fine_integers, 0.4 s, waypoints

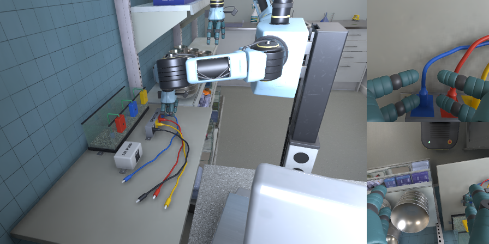R 317 -142 1245, 0 0 -100, 0 100 0, 112, tips 19 -66 131, 19 66 131, -19 66 131, -19 -66 131. L 468 98 940, -1 0 -100, -18 98 0, 20, tips 19 18 109, 19 -18 109, -19 -18 109, -19 18 109. Base. Camera 51 945 1465, 33 -79 -51, -93 -36 -5
31741,-14171,124520,-10,-31391,-14,11170,1857,-6586,13115,1857,6570,13121,-1857,6570,13121,-1857,-6571,13121,46823,9751,94048,2814,-31239,-20,2030,1850,1848,10902,1857,-1802,10917,-1857,-1788,10921,-1857,1839,10939,0,0,0

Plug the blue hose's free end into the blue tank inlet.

31694,-14106,124541,-11,-31388,-4,11170,1857,-6583,13116,1857,6567,13122,-1857,6567,13122,-1857,-6567,13122,43646,20419,95516,10623,-29539,17,2031,1851,1886,10954,1857,-1834,10897,-1857,-1835,10895,-1857,1847,10888,16,3,-1
